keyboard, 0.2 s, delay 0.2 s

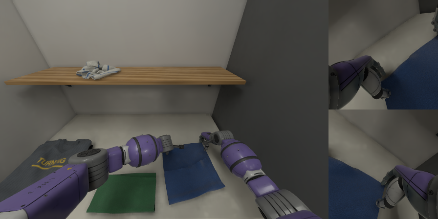R 259 607 470, -2 100 2, -9 -2 100, 43, tips 15 18 124, 21 76 126, 4 76 125, -12 76 122. L 15 609 440, 2 100 2, 7 2 -100, 43, tips 15 -18 124, 21 -76 125, 4 -76 125, -13 -77 122. Base. Head 0 34. Camera 1452, 0 56 83, 100 0 0

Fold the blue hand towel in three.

R> a1 f11 w3 x2 L> f9 q1 x1
